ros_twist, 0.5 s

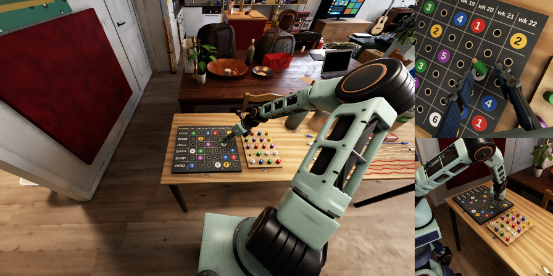R 559 79 882, 23 38 -90, 74 -67 -10, 42. Base. Camera -3 144 1535, 64 8 -77, 12 -99 0

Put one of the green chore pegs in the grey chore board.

twist: {linear: {x: 0.002, y: 0.017, z: -0.010}, angular: {x: 0.23, y: -0.27, z: 0.49}}
gripper: {position: 0.042}
cmd_vel: {linear: {x: 0.000, y: 0.000}, angular: {z: 0.000}}
